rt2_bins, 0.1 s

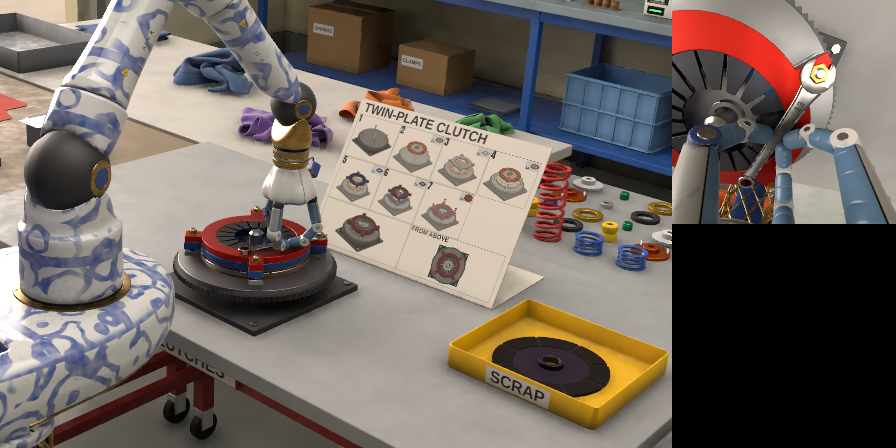R 492 -1 101, -1 0 -100, -23 -97 1, 9, tips 0 -22 133, 7 4 132, -7 3 133. Base. Camera -734 -1134 822, 71 60 -37, 66 -75 6

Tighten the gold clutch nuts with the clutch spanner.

0 128 128 128 128 128 128 255 128 129 127 127 128 128 128 128 128 128 128 128
